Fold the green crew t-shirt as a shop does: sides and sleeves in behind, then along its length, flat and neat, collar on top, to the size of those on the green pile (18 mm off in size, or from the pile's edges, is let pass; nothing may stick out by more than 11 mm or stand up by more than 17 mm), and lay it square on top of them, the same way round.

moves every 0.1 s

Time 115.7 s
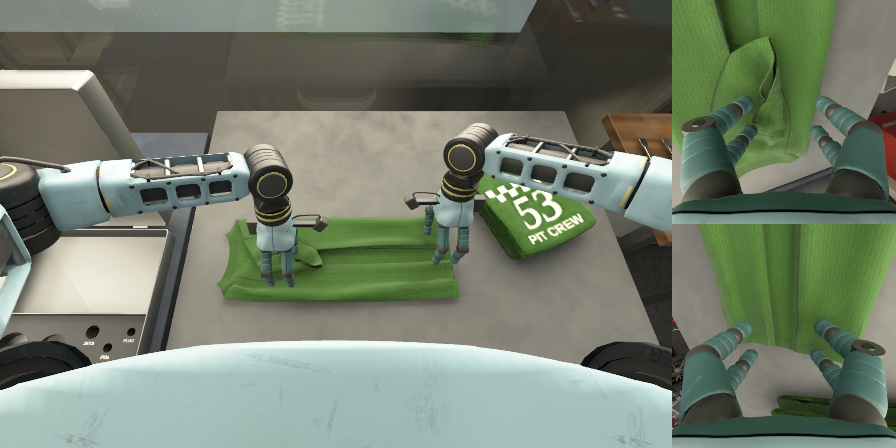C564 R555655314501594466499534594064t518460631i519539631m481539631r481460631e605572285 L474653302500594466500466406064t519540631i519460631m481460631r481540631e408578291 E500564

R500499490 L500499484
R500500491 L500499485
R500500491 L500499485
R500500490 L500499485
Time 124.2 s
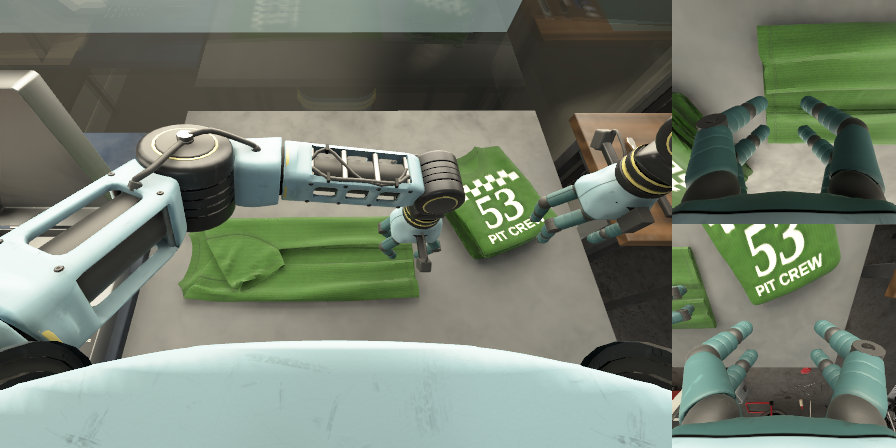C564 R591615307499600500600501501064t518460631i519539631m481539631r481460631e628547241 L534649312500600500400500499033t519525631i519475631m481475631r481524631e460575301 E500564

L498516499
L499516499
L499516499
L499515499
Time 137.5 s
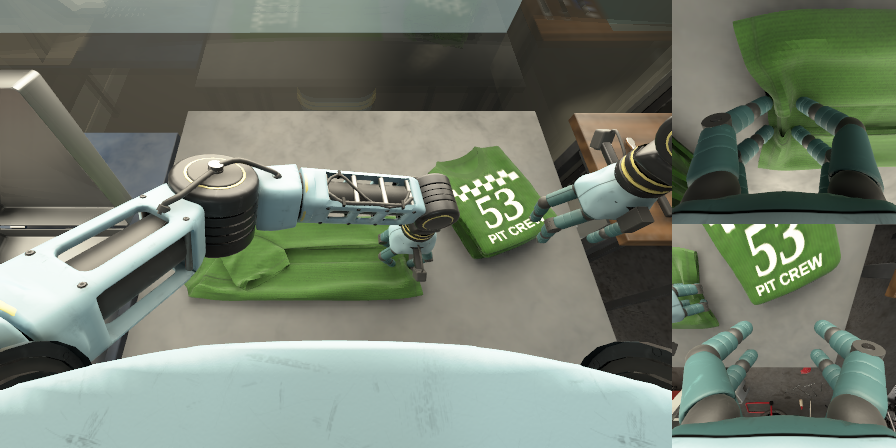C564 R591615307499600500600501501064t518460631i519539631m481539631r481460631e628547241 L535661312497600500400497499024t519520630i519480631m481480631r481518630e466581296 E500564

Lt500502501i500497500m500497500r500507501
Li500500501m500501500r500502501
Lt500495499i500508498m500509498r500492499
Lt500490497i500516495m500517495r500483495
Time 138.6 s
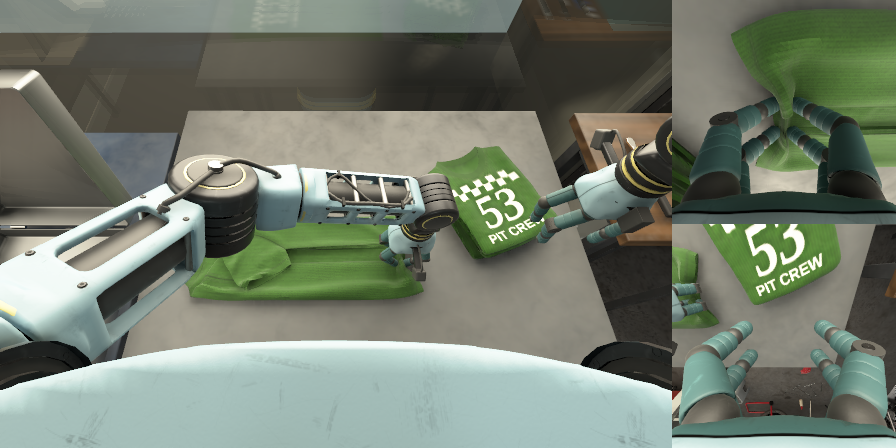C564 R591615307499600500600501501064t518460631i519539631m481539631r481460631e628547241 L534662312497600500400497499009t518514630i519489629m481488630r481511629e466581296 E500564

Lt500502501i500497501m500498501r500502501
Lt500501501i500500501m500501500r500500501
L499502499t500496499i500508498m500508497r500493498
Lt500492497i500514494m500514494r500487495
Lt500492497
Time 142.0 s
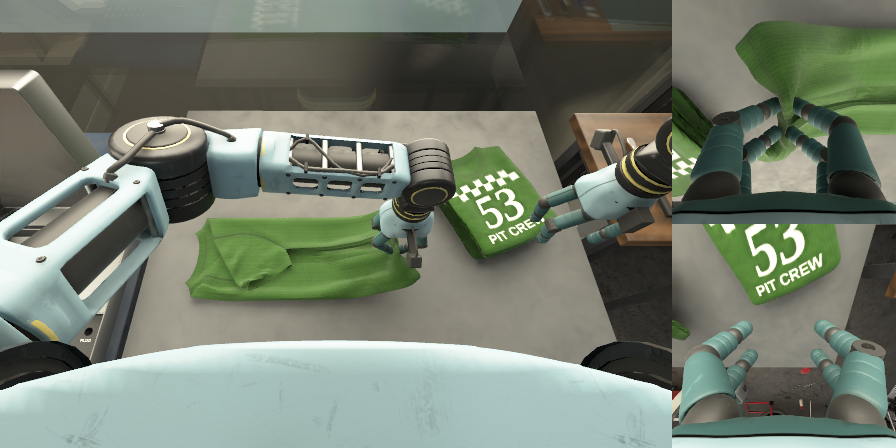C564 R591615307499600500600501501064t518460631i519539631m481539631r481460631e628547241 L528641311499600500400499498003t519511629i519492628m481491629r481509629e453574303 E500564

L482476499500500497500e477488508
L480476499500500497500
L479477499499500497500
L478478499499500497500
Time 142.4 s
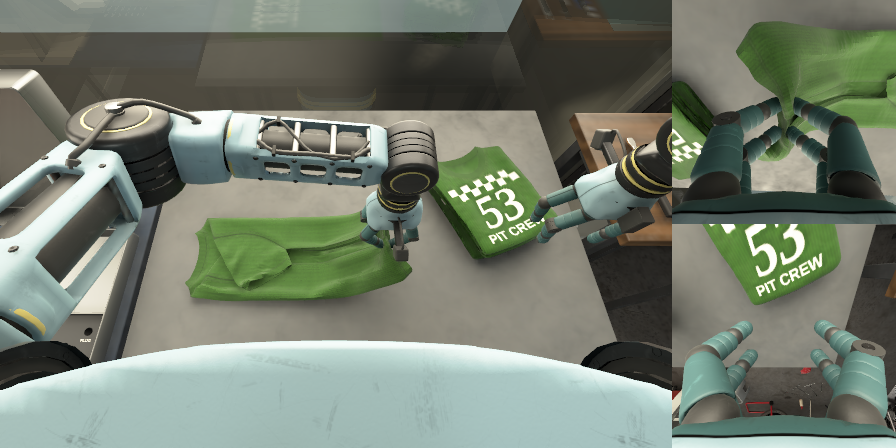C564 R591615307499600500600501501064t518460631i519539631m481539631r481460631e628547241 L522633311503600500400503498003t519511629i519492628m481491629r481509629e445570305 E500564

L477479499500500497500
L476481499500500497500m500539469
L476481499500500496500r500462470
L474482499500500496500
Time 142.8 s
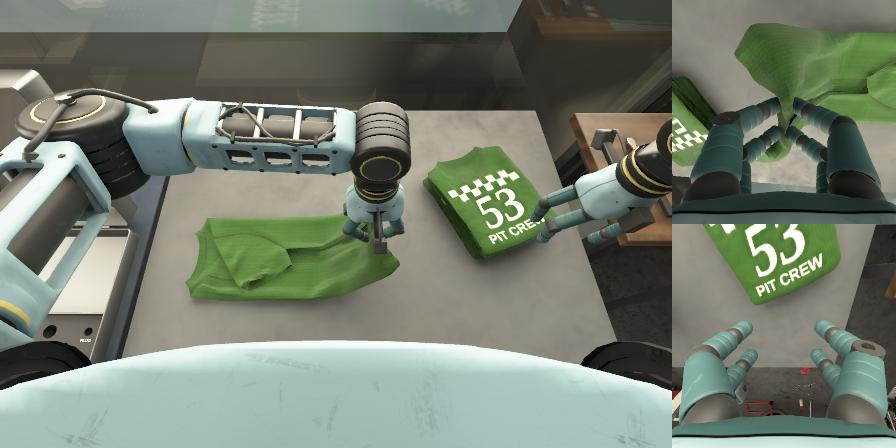C564 R591615307499600500600501501064t518460631i519539631m481539631r481460631e628547241 L515626311507600500400507498003t519511629i519492628m481491629r481509629e435568306 E500564

L473483499500500496500
L472485499500500496500
L472486499499500496500
L472489499499500496500
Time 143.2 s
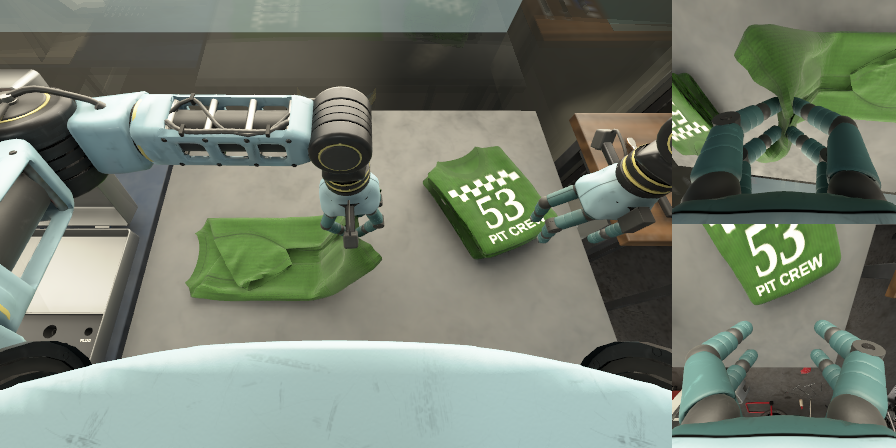C564 R591615307499600500600501501064t518460631i519539631m481539631r481460631e628547241 L507621311512599501401512498003t519511629i519492628m481491630r481509629e424566304 E500564

L473491498500500496500i500537470
L473494498500500495500m500539468
L474495499500500495500
L474496499500500495500
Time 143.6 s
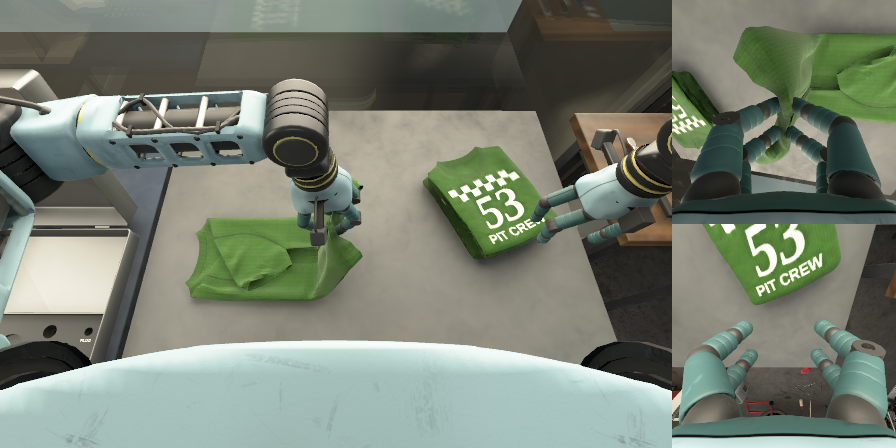C564 R591615307499600500600501501064t518460631i519539631m481539631r481460631e628547241 L498619311517599501402517498003t519511629i519492629m481490630r481508629e413565300 E500564

L475497499500501495500
L475498499500501496500
L476498499500500495500e473495483
L475499498500500495500
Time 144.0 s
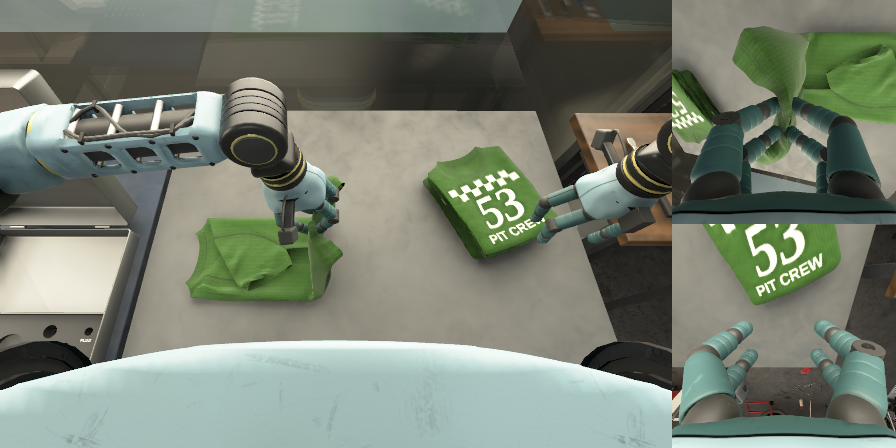C564 R592615307499600500600501501064t518460631i519539631m481539631r481460631e629547241 L491618311522597501403522499003t519511629i519492629m481490630r481508629e404565295 E500564

L476499499500500495500
L476499499500500495500
L478499499500500496500
L483499499
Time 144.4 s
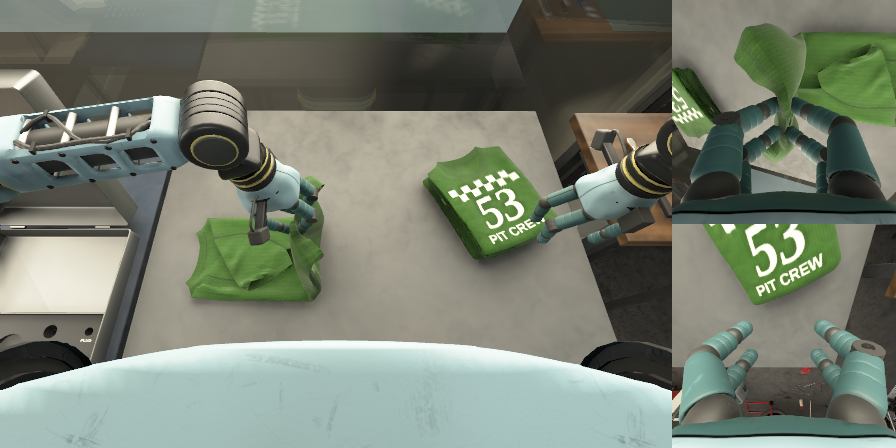C564 R592615307499600500600501501064t518460631i519539631m481539631r481460631e629547241 L484618311528596501404528498003t519510629i519492629m481490630r481508629e395564288 E500564

hold
hold
L499500499
hold
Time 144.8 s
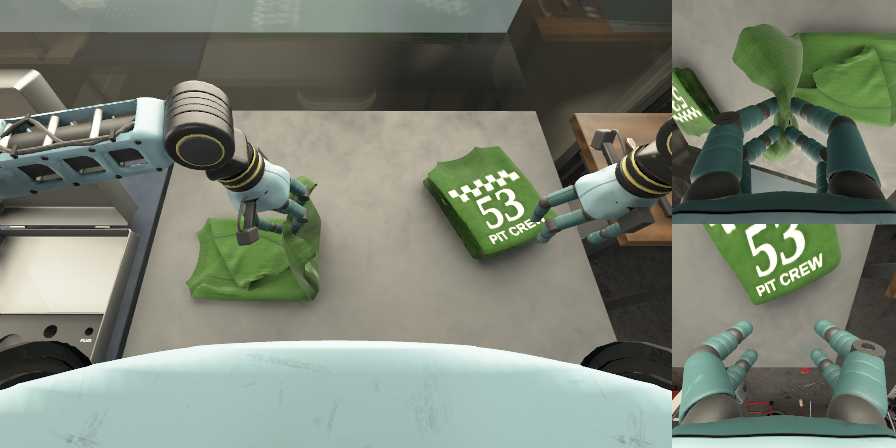C564 R592615307499600500600501501064t518460631i519539631m481539631r481460631e629547241 L481618311529596501404529498003t519510629i519492629m481490630r481508629e393563286 E500564

hold
hold
L499500499500500499500
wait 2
L500499499
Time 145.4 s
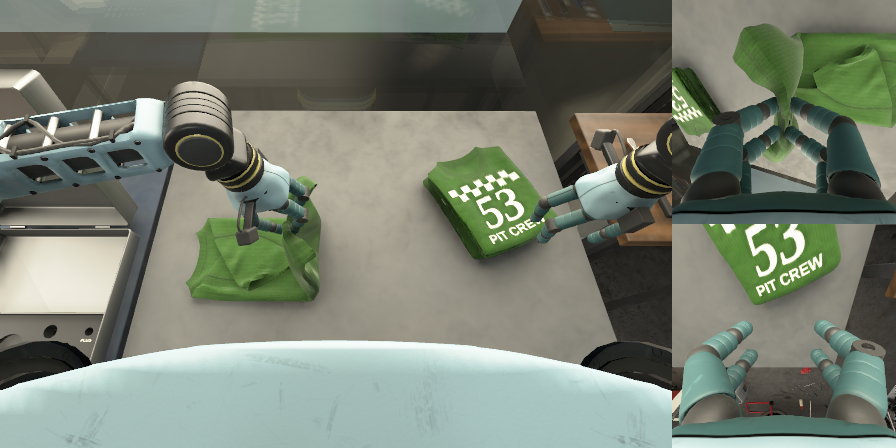C564 R592615307499600500600501501064t518460631i519539631m481539631r481460631e629547241 L481618311529596501404529498003t519510629i519492629m481490630r481508629e393563286 E500564

hold
L496500499500500499500
L489501499500500497500
L483502499500500495500
L479502499500501494500
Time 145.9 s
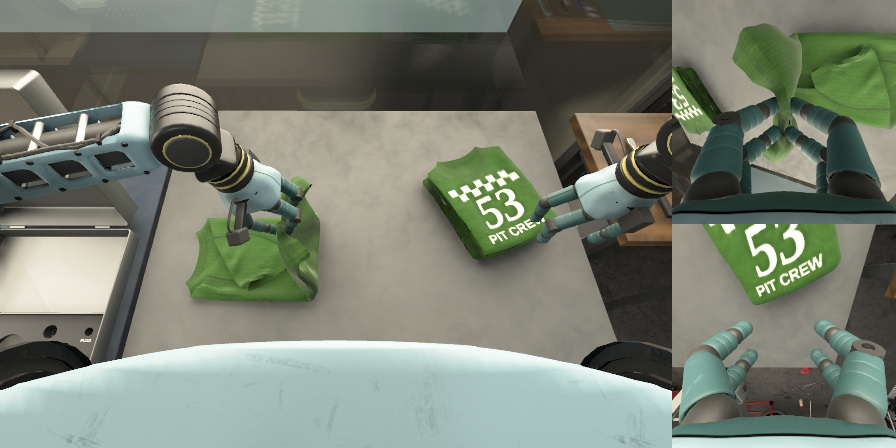C564 R591615307499600500600501501064t518460631i519539631m481539631r481460631e628547241 L478618311532595501405532498003t519510629i519491629m481490630r481508629e390563283 E500564

L478503499500501494500
L478504499500500494500
L478506499500500494500
L478506499500500494500
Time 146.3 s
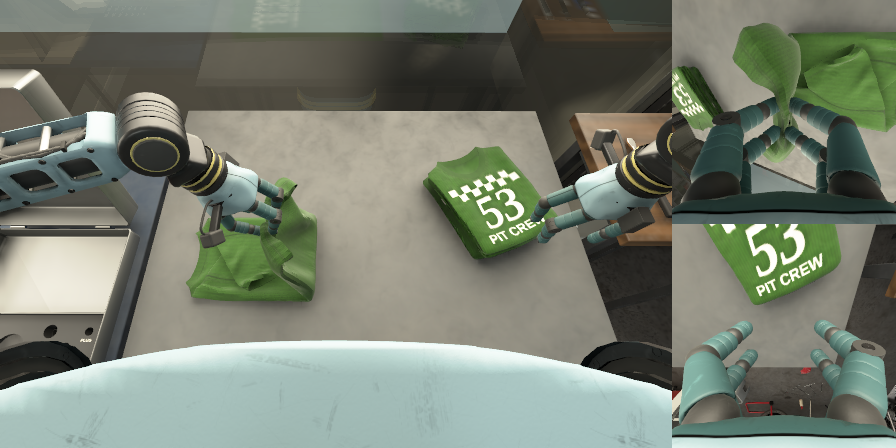C564 R592615307499600500600501501064t518460631i519539631m481539631r481460631e629547241 L472620311539592500408539499003t519510628i519491629m481490630r481508629e384562275 E500564

L478507499500500494500
L478508499500500493500
L478509499500500493500
L478511499500500494500
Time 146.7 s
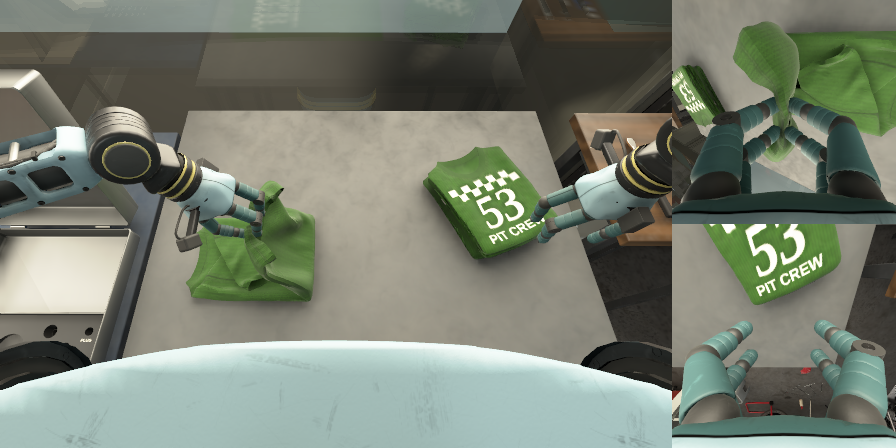C564 R592615307499600500600501501064t518460631i519539631m481539631r481460631e629547241 L465622311546589500411546498003t519510628i519491629m481490630r481508628e380560266 E500564

L478512499500500494500
L479514499500500494500
L479515499500500494500
L479515499500500494500
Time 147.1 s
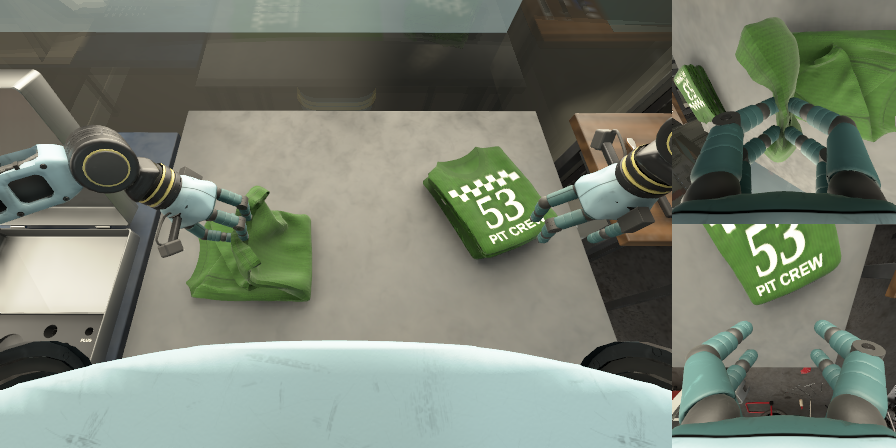C564 R592615307499600500600501501064t518460631i519539631m481539631r481460631e629547241 L458627311552586500414552499002t519510628i519491629m481490630r481507628e377559260 E500564

L480516499500500494500
L482516499501500494500
L484516499501500494500
L486515499500500495500
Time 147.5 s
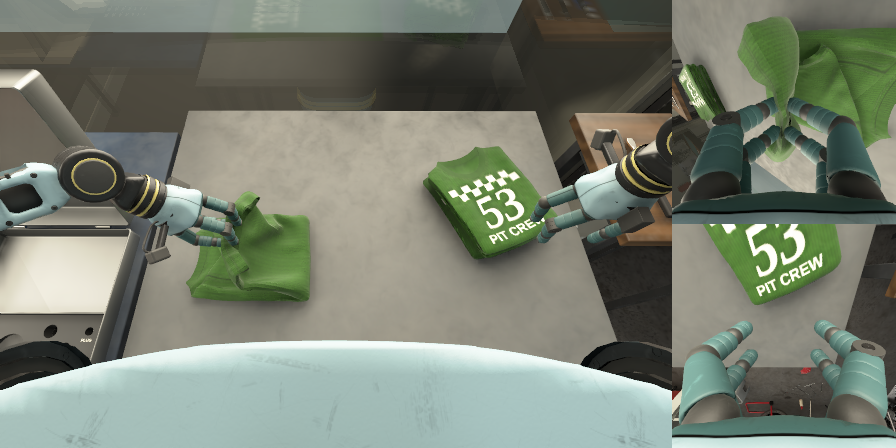C564 R592615307499600500600501501064t518460631i519539631m481539631r481460631e629547241 L453632311558582501418558499002t519509628i519491629m481490630r481507628e376558256 E500564

L487514499500500495500i500539468
L487514499500500496500
L488514499500500495500
L488515499500500496500
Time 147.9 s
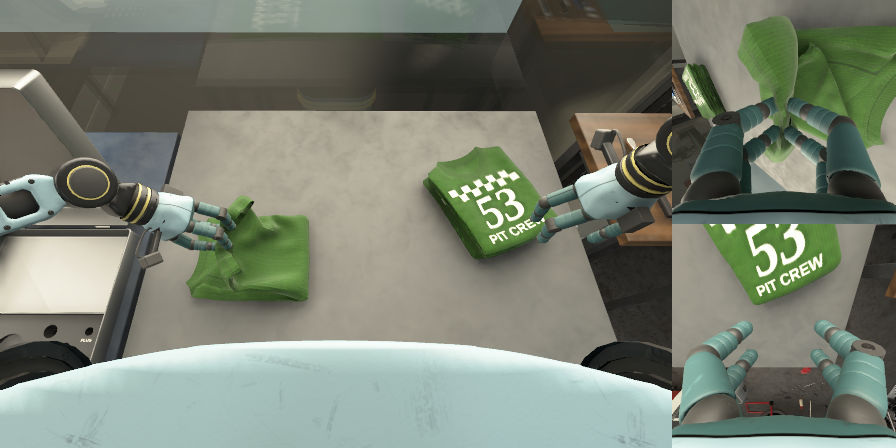C564 R592615307499600500600501501064t518460631i519539631m481539631r481460631e629547241 L449637310562579500421562499002t519509628i519491630m481489630r481507628e376559254 E500564

L488515499501500496500
L489515499501500496500
L490515499500500495500
L491515499500500495500
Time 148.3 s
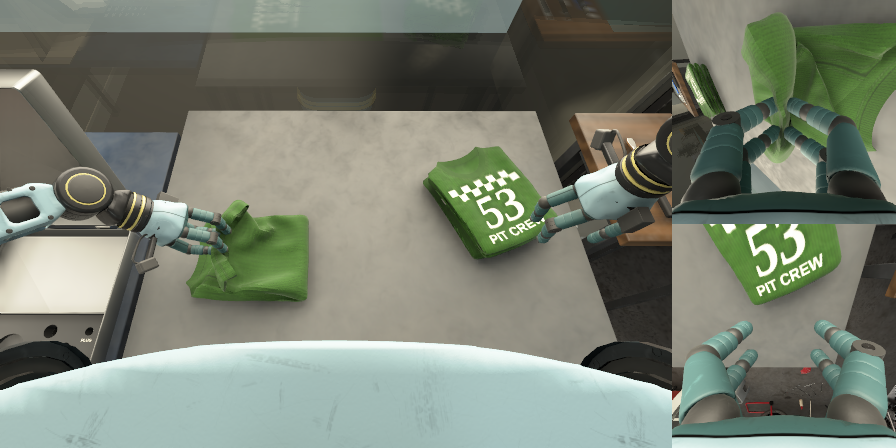C564 R592615307499600500600501501064t518460631i519539631m481539631r481460631e629547241 L445642310566575501425566499002t519509628i519491630m481489630r481507628e376560254 E500564

L492515499500500495500
L493515499500500496500
L495513499500500496500
Lm500541467
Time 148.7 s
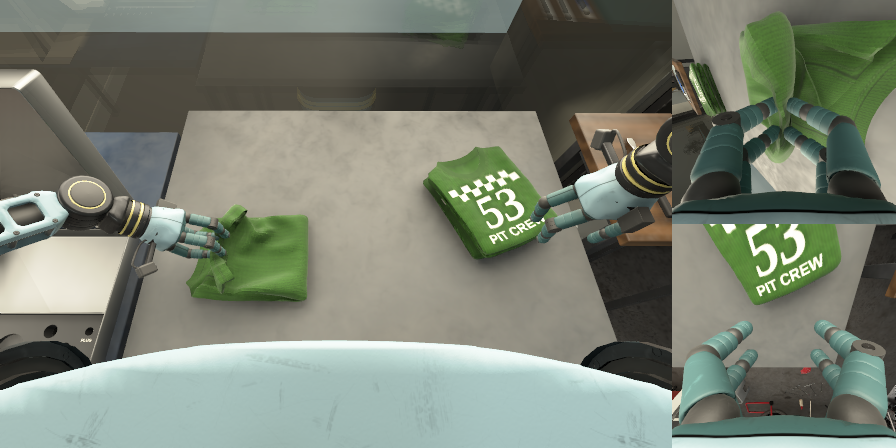C564 R592615307499600500600501501064t518460631i519539631m481539631r481460631e629547241 L443646310569572500428569499002t519509628i519491630m481489630r481507628e376562255 E500564

hold
hold
L500500499
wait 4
L498504499
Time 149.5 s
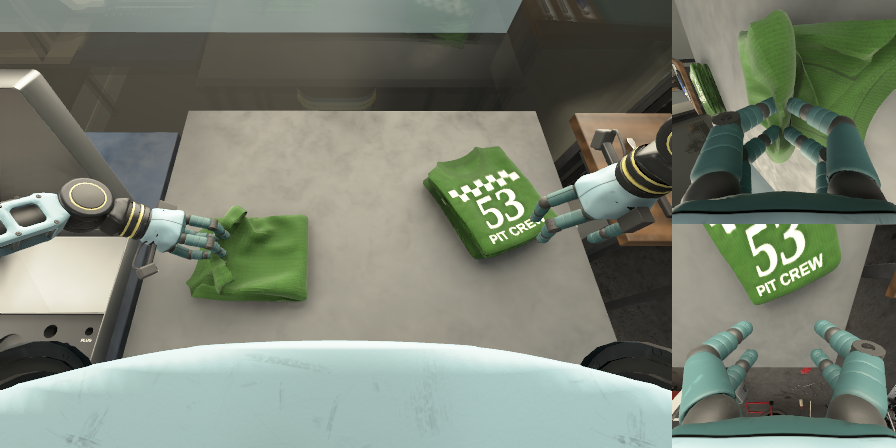C564 R592615307499600500600501501064t518460631i519539631m481539631r481460631e629547241 L443647310570572501428570499002t519509628i519491630m481489630r481507628e377563255 E500564

L496508499
L495511499
L495512499501500499500
L495511499
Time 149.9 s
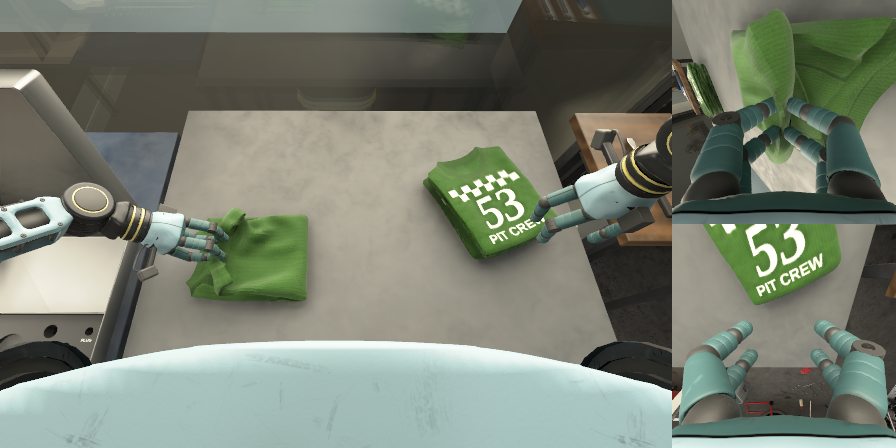C564 R592615307499600500600501501064t518460631i519539631m481539631r481460631e629547241 L442651310570571501429570499002t519509628i519490630m481489630r481507628e377564256 E500564

L496510499
L496509499
L497508499
L498507499
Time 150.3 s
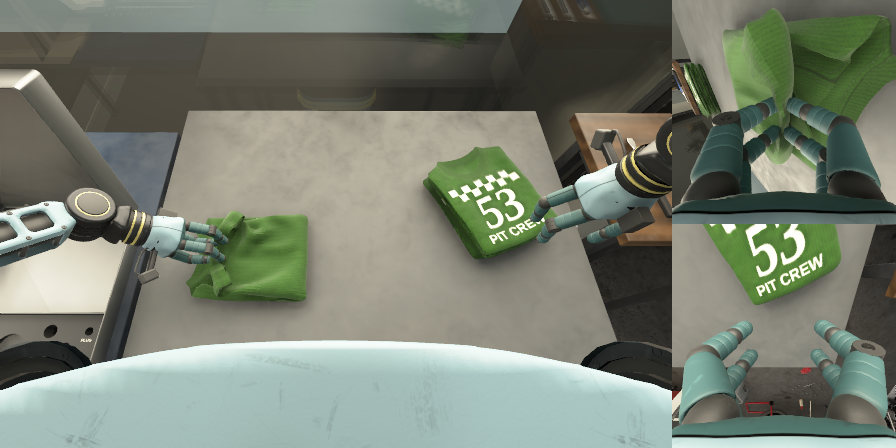C564 R592615307499600500600501501064t518460631i519539631m481539631r481460631e629547241 L440654310571571501429571499002t519509628i519490630m481489630r481507628e377565256 E500564

L498506500
L499505499
L499504499
L499503499
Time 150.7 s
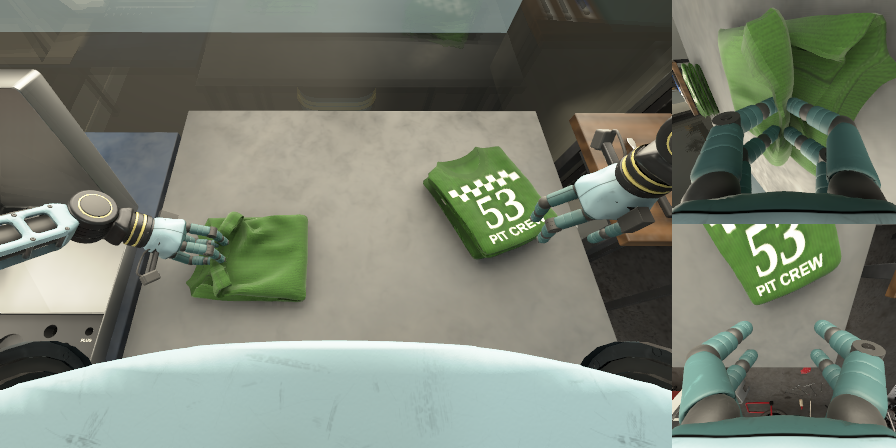C564 R592615307499600500600501501064t518460631i519539631m481539631r481460631e629547241 L440655310571571501429571499002t519509628i519490630m481489630r481507628e378566257 E500564

hold
hold
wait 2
L500499499500500499500t500478487i500537472m500538470r500467475
L499498499t500484492i500529481m500531480r500475484
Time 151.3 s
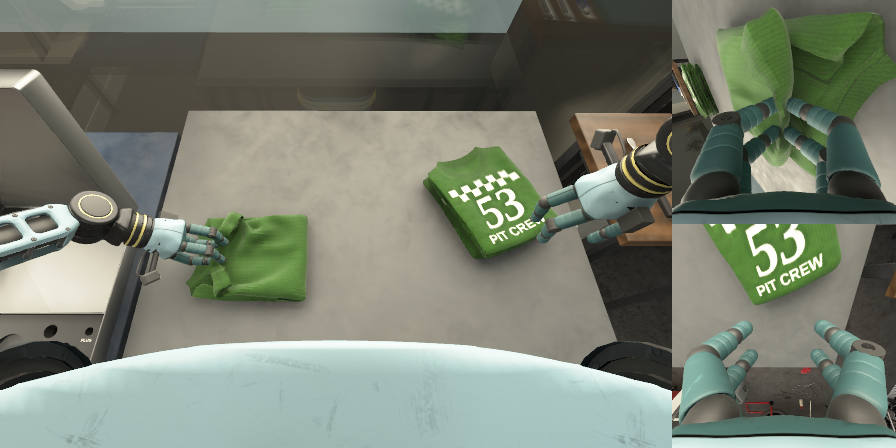C564 R592615307499600500600501501064t518460631i519539631m481539631r481460631e629547241 L440656310571571501429571499002t519509628i519490630m481489630r481507628e378567257 E500564

L498497499t500499499i500508495m500510494r500495497
L498496499t500509503i500493501m500494500r500510503
L498496499t500512503i500489501m500490500r500514503
L497496500t500513503i500486502m500487501r500516503
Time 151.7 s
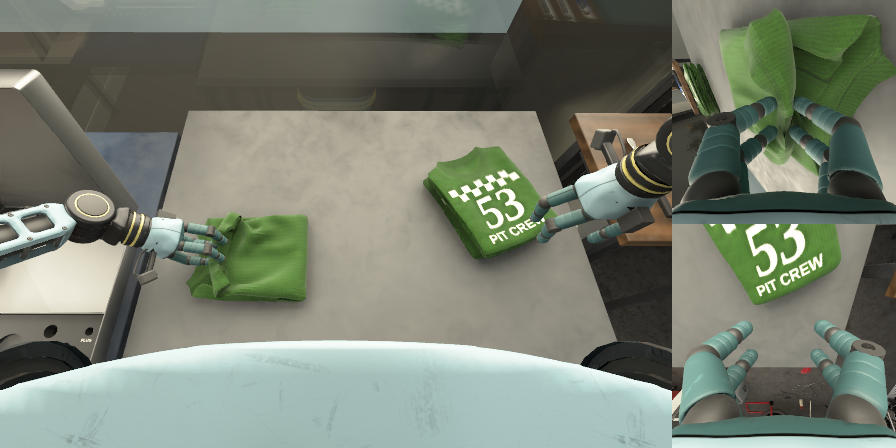C564 R592615307499600500600501501064t518460631i519539631m481539631r481460631e629547241 L439655310571570501430571499019t519519631i519483631m481483630r481517630e378566256 E500564

L497496500t500507501i500490501m500491501r500510501
L497495499t500505500i500493500m500493500r500507500
L496495499t500505500i500494500m500494500r500505500
L496495499500500501500t500504500i500496500m500496500
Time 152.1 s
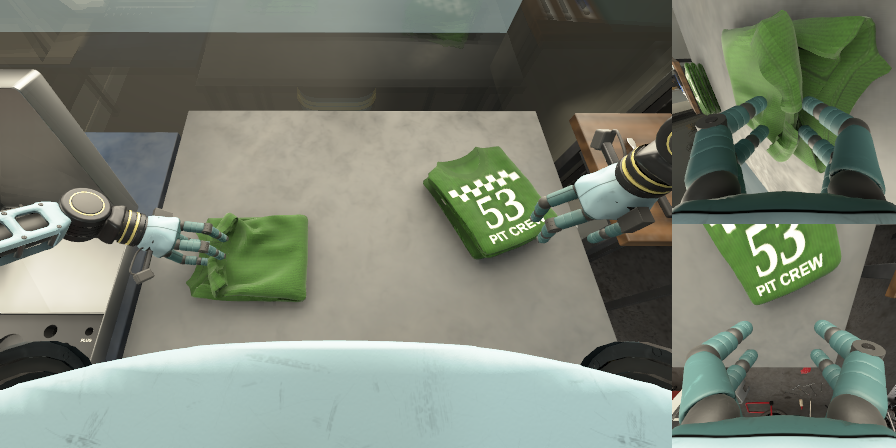C564 R592615307499600500600501501064t518460631i519539631m481539631r481460631e629547241 L438653310571570501430571499037t519527631i519474631m481474631r481526631e377565256 E500564

L495495499500500502500t500504500i500496500m500496500r500504500
L495495499i500497500
L494495499500500502500t500504500i500496500m500496500r500505500
L494495499500500502500
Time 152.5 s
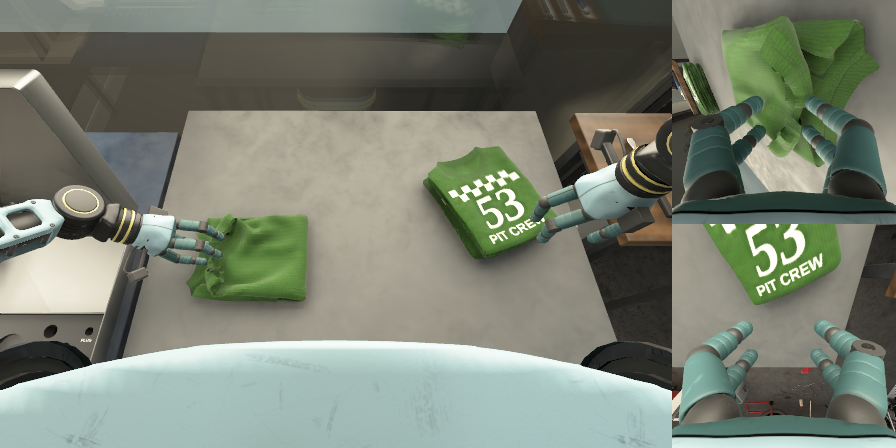C564 R592615307499600500600501501064t518460631i519539631m481539631r481460631e629547241 L436652310569572501428569499044t519531631i519470631m481470631r481530631e377564255 E500564

L493495499500500503500t500504500i500495500m500495500r500505500
L492495499
L492495499500500502500
hold
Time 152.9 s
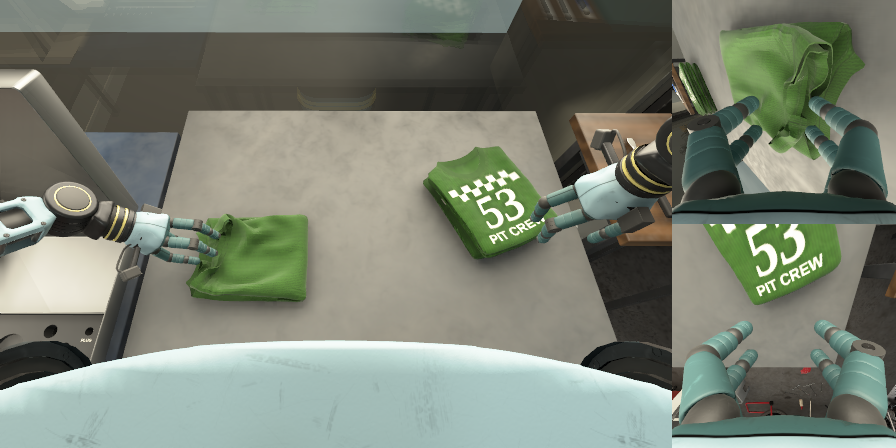C564 R592615307499600500600501501064t518460631i519539631m481539631r481460631e629547241 L434650310567574501426567499051t519534631i519466631m481466631r481534631e376562254 E500564

hold
L499499499
hold
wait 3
L501494499499500507500t500503500i500498500m500498500r500502500
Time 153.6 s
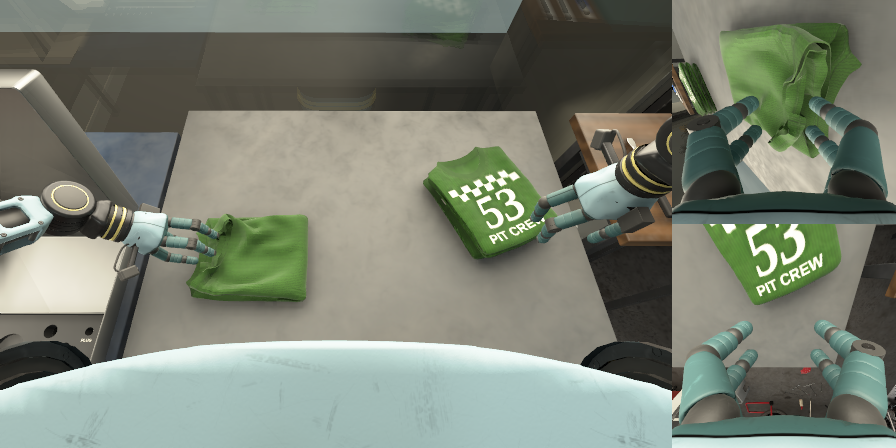C564 R592615307499600500600501501064t518460631i519539631m481539631r481460631e629547241 L433650310567574501426567499052t519534631i519466631m481466631r481534631e376562253 E500564

L503489500499500515500t500506500i500494500m500494500r500506500
L506484502500500521500
L510483504500500523500
L516482507500500523500e503497515
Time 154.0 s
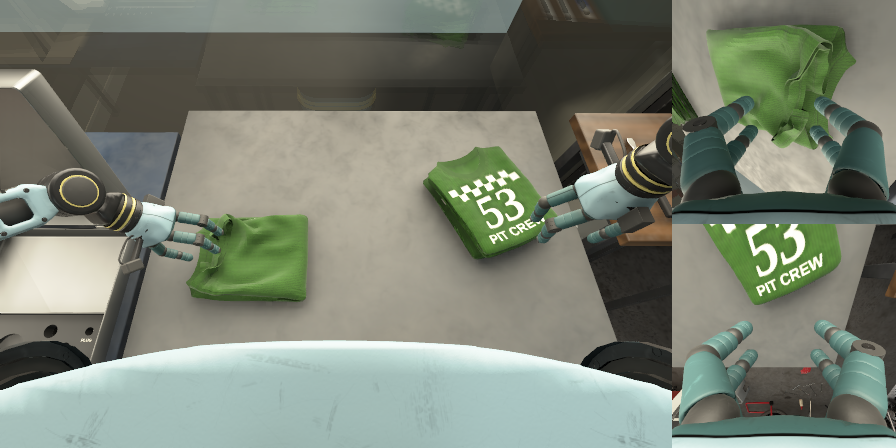C564 R592615307500600500600500501064t518460631i519539631m481539631r481460631e629547241 L435646311550587500413549499062t519539631i519461631m481461631r481539631e376559253 E500564

L521483509500500523500
L524486511501500524500
L525489511501500524500
L527494512501499524500
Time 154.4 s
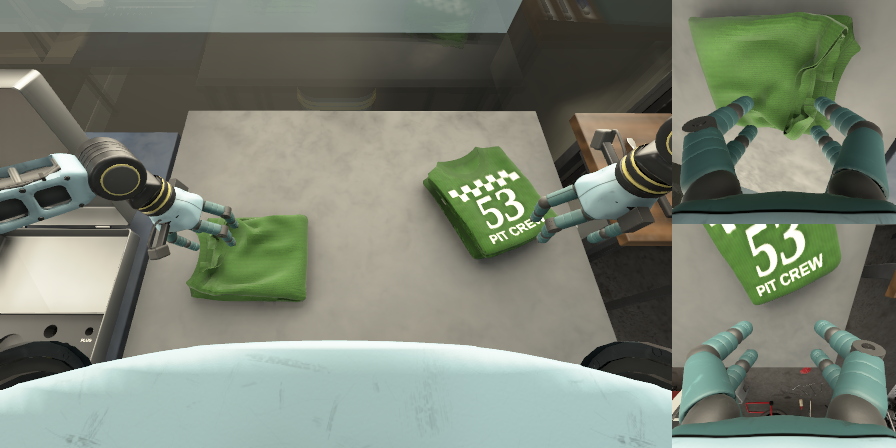C564 R592615307500600500600500501064t518460631i519539631m481539631r481460631e629547241 L442642314525597499403525499063t519540631i519460631m481460631r481540631e378561262 E500564

L529497513501499525500
L533501513500499525500
L535503514500500525500
L535504514501500525500
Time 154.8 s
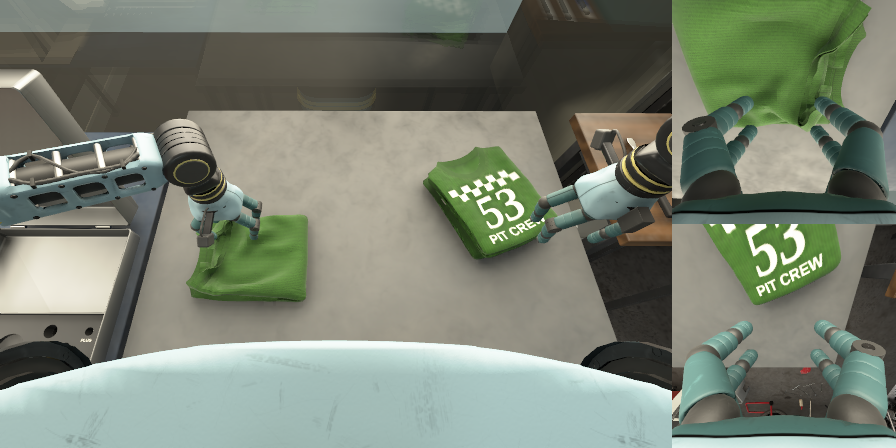C564 R592615307500600500600500501064t518460631i519539631m481539631r481460631e629547241 L452642319497600499400497499063t519540631i519460631m481460631r481540631e388568279 E500564

L533505513501500525500
L528506510501500525500
L521508507501500523500
L513511503501500517500
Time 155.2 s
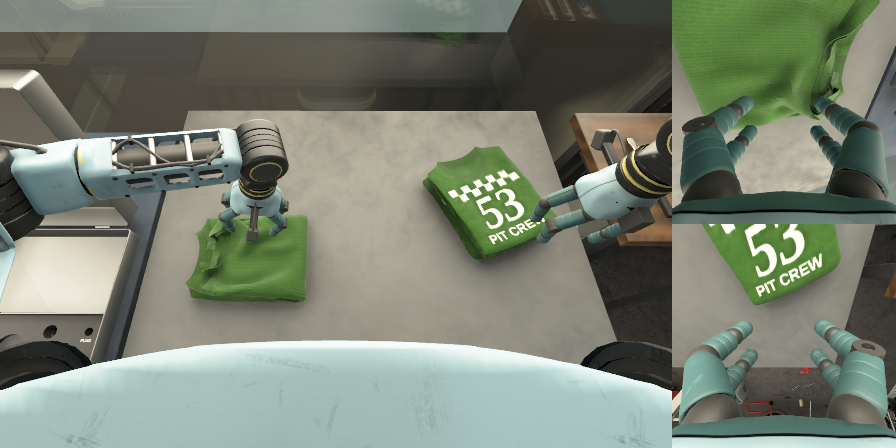C564 R592615307499600500600501501064t518460631i519539631m481539631r481460631e629547241 L460645322470596499404470499063t519540631i519460631m481460631r481540631e406573293 E500564

L506514501
L501515500
L498515500
L495511500
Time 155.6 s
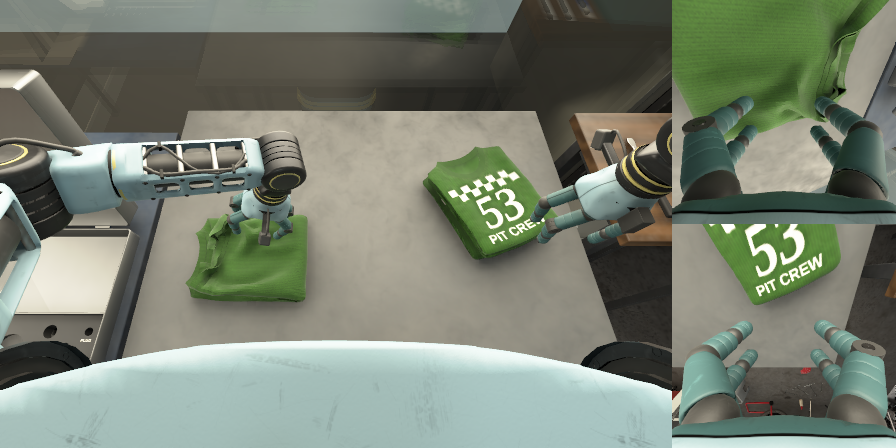C564 R591615307499600500600501501064t518460631i519539631m481539631r481460631e629547241 L461650323465594499406465498063t519540631i519460631m481460631r481540631e412575296 E500564

L492507500
L486503499
L480502499
L476501499
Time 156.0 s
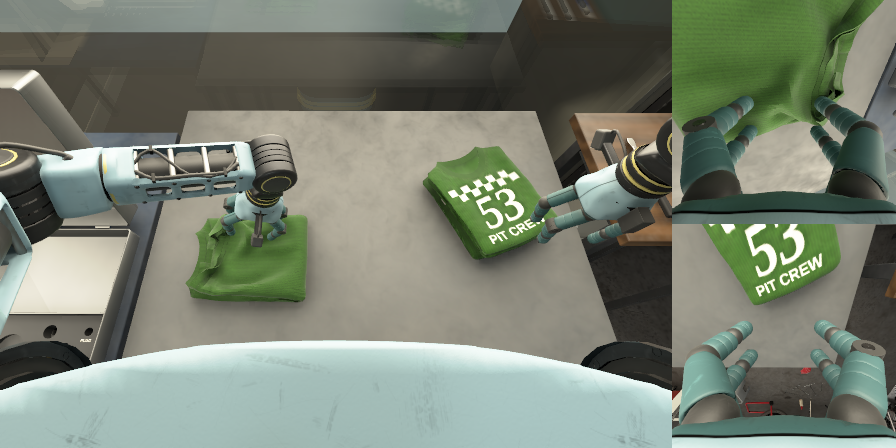C564 R591615307499600500600501501064t518460631i519539631m481539631r481460631e628547241 L456651323465594499406465498063t519540631i519460631m481460631r481540631e409576294 E500564

L474501499
L474501498
L474501498
L474500499e484492492
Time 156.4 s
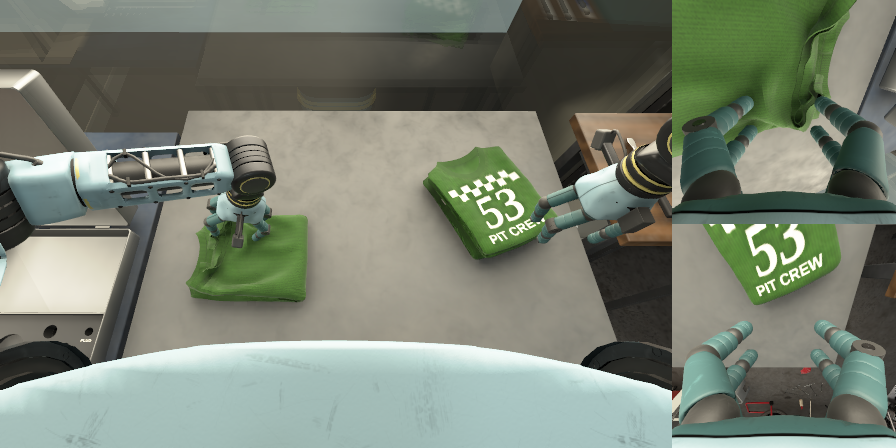C564 R592615307499600500600501501064t518460631i519539631m481539631r481460631e629547241 L448651323466594499406466498063t519540631i519460631m481460631r481540631e404574291 E500564

L474500499
L473500499
R499499499 L473501499
L473501499
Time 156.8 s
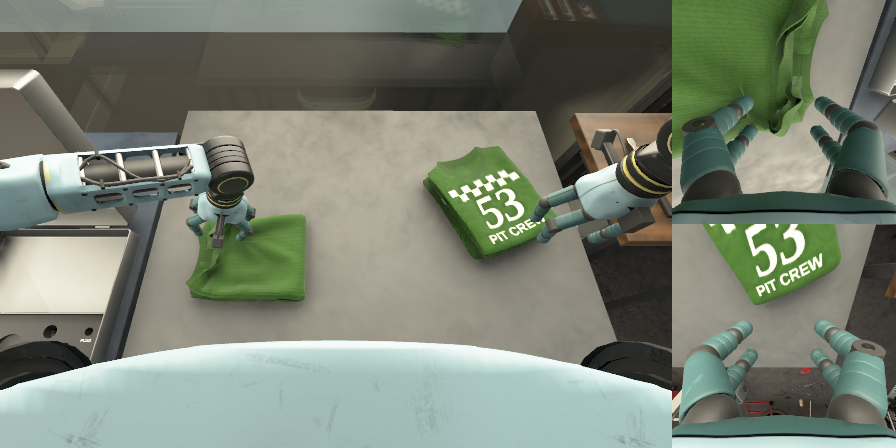C564 R591615307499600500600501501064t518460631i519539631m481539631r481460631e629547241 L440652323466594499406466498063t519540631i519460631m481460631r481540631e398571288 E500564

L473501499
L473501499
L473502499
L474502498
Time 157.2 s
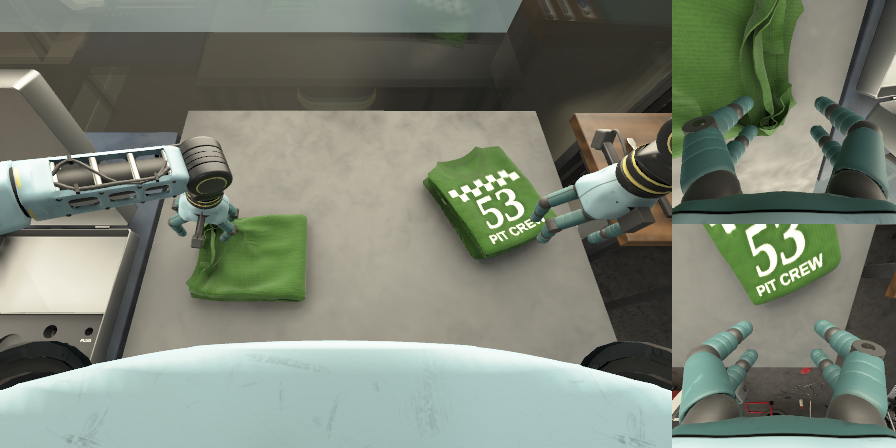C564 R591615307499600500600501501064t518460631i519539631m481539631r481460631e629547241 L431652323466594499406466498063t519540631i519460631m481460631r481540631e393570284 E500564

L475502498
L475501499
L476501500
L477501500
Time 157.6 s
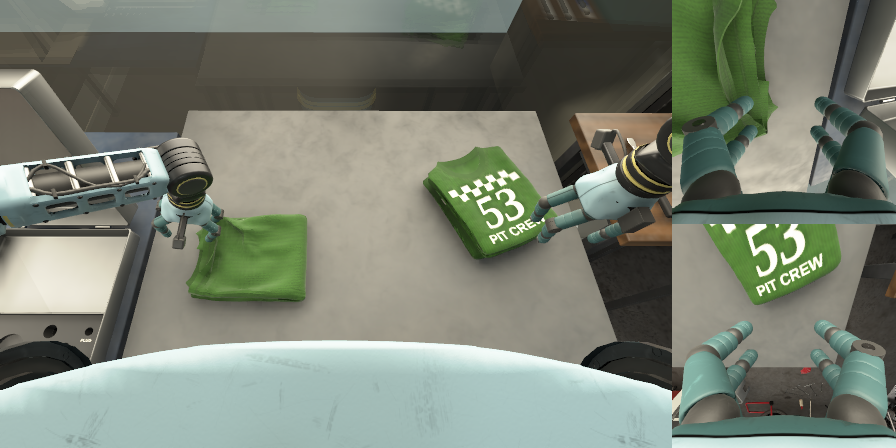C564 R592615307499600500600501501064t518460631i519539631m481539631r481460631e629547241 L423653323466594499406466498063t519540631i519460631m481460631r481540631e389568280 E500564

L478501500
L480500499
L484499498
L487496497
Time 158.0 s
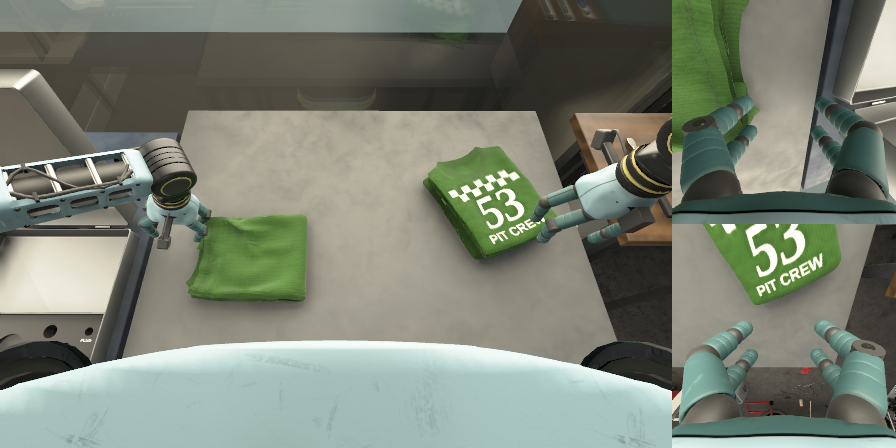C564 R592615307499600500600501501064t518460631i519539631m481539631r481460631e629547241 L417653322466594499406466498063t519540631i519460631m481460631r481540631e387567276 E500564

L491492496
L494486496
L496482495
L498485496
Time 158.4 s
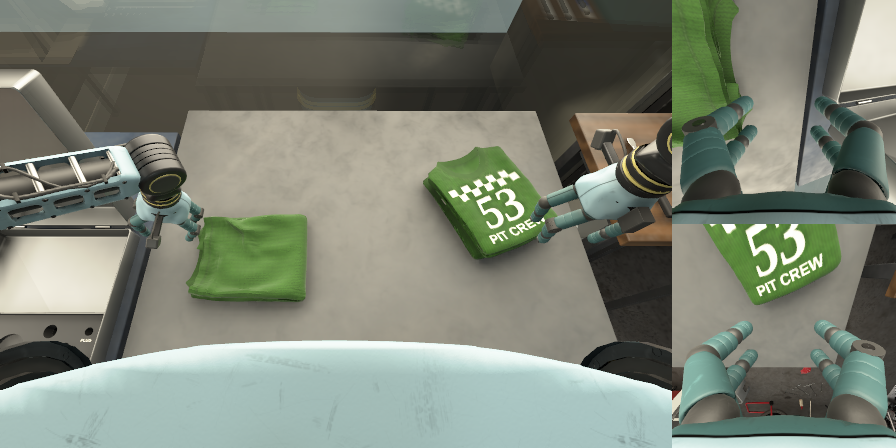C564 R592615307499600500600501501064t518460631i519539631m481539631r481460631e629547241 L415649321466594500406466498063t519540631i519460631m481460631r481540631e384565274 E500564

hold
L500497498
hold
hold
R499500499t500512500i500488500m500488500r500512500 L504496496
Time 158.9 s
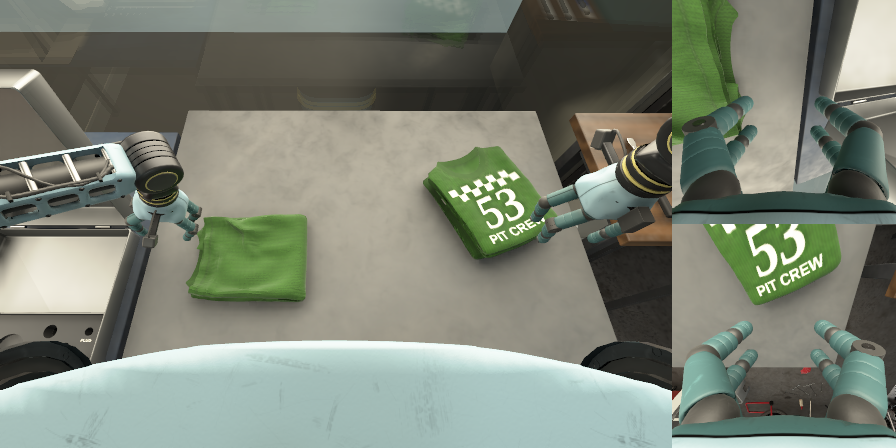C564 R592615307499600500600501501063t518460631i519539631m481539631r481461631e629547241 L415647321466594499406466498063t519540631i519460631m481460631r481540631e384564273 E500564

R498500499 L508492493
R497500499t500512500i500488500m500488500r500512500 L517490488
R495500499t500505499i500492499m500492499r500508499 L525490484e504499507
R494500500500500501500t500515495i500477493m500477493r500523493 L534491479e508501512
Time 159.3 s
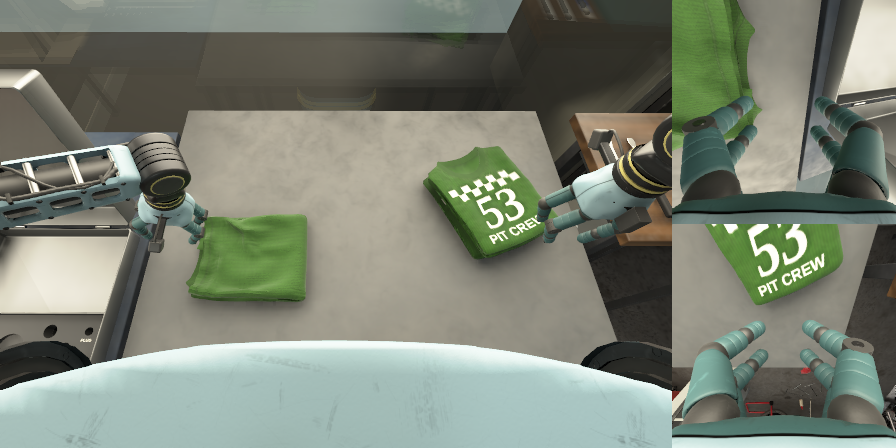C564 R590615307499600500600501501035t518474631i519525631m481525631r481475631e629547242 L421644317465594500406465498063t519540631i519460631m481460631r481540631e384564274 E500564

R493501500t500506498i500492498m500493498r500508498 L542492475499500500500
R492502500500500502500t500498501i500504501m500504501r500496501 L546494472
R491502500 L549496471
R489502500 L550498470
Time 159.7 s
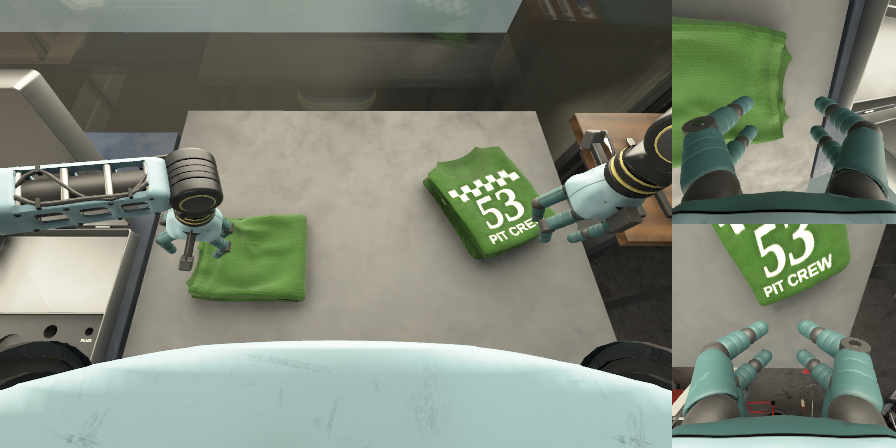C564 R588616307498600500600502501032t518476631i519523631m481523630r481477630e629547243 L436643309465594499406465499063t519540631i519460631m481460631r481540631e388566279 E500564

R488502500500500501500m500503501 L552500470
R486503500500500502500 L553502471
R486504501 L552504472
R485504501 L545506475
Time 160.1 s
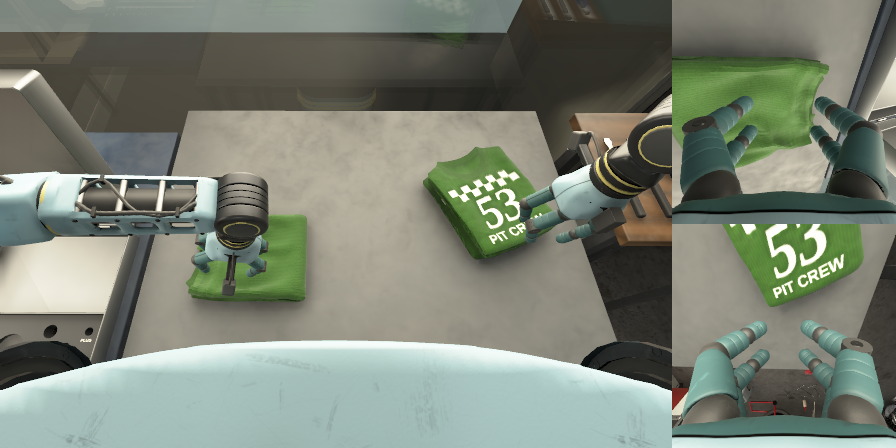C564 R584617308496600500600504501034t518475631i519525631m481525631r481475631e629548246 L453643300465594499406465499063t519540631i519460631m481460631r481540631e398573287 E500564

R484504501500500501500 L535507480
R483504500500500501500 L522508487
R483504500500500502500 L511510492
R482504500 L504512496
